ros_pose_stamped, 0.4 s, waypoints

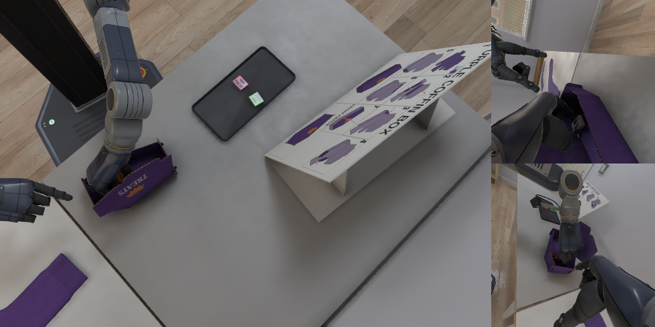R 414 -143 102, 5 8 -100, 51 85 9, 71, tips 15 -12 123, 15 105 124, 6 43 74, -10 40 66, -22 39 59. L 465 -9 25, 50 -4 -87, 9 100 1, 8, tips 14 -32 124, 15 -64 125, 7 -45 63, -10 -43 56, -22 -42 51. Base. Camera 758 126 916, -22 14 -97, 54 84 0
right_pose: {position: {x: 0.4139, y: -0.1427, z: 0.1025}, orientation: {x: 0.266, y: 0.963, z: 0.044, w: 0.012}}
right_gripper: {position: 0.0714}
right_thumb: {thumb_x: 0.0154, thumb_y: -0.0120, thumb_z: 0.1230}
right_index: {index_x: 0.0150, index_y: 0.1055, index_z: 0.1238}
right_middle: {middle_x: 0.0063, middle_y: 0.0432, middle_z: 0.0744}
right_ring: {ring_x: -0.0099, ring_y: 0.0405, ring_z: 0.0658}
right_little: {little_x: -0.0217, little_y: 0.0387, little_z: 0.0594}
left_pose: {position: {x: 0.4647, y: -0.0085, z: 0.0246}, orientation: {x: 0.043, y: 0.965, z: -0.007, w: 0.259}}
left_gripper: {position: 0.0079}
left_thumb: {thumb_x: 0.0141, thumb_y: -0.0316, thumb_z: 0.1242}
left_index: {index_x: 0.0151, index_y: -0.0639, index_z: 0.1253}
left_middle: {middle_x: 0.0067, middle_y: -0.0450, middle_z: 0.0630}
left_ring: {ring_x: -0.0103, ring_y: -0.0428, ring_z: 0.0564}
left_little: {little_x: -0.0220, little_y: -0.0420, little_z: 0.0513}
base: {forward: 0.0000, left: 0.0000, turn_left: 0.000}

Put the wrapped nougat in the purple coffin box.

right_pose: {position: {x: 0.4140, y: -0.1425, z: 0.1025}, orientation: {x: 0.266, y: 0.963, z: 0.044, w: 0.012}}
right_gripper: {position: 0.0715}
right_thumb: {thumb_x: 0.0153, thumb_y: -0.0122, thumb_z: 0.1229}
right_index: {index_x: 0.0157, index_y: 0.1056, index_z: 0.1241}
right_middle: {middle_x: 0.0063, middle_y: 0.0432, middle_z: 0.0745}
right_ring: {ring_x: -0.0100, ring_y: 0.0398, ring_z: 0.0652}
right_little: {little_x: -0.0215, little_y: 0.0387, little_z: 0.0595}
left_pose: {position: {x: 0.4660, y: -0.0082, z: 0.0153}, orientation: {x: 0.043, y: 0.965, z: -0.007, w: 0.260}}
left_gripper: {position: 0.0000}
left_thumb: {thumb_x: 0.0142, thumb_y: -0.0324, thumb_z: 0.1235}
left_index: {index_x: 0.0151, index_y: -0.0633, index_z: 0.1248}
left_middle: {middle_x: 0.0067, middle_y: -0.0450, middle_z: 0.0648}
left_ring: {ring_x: -0.0104, ring_y: -0.0428, ring_z: 0.0566}
left_little: {little_x: -0.0214, little_y: -0.0415, little_z: 0.0521}
base: {forward: -0.0002, left: -0.0005, turn_left: 0.000}
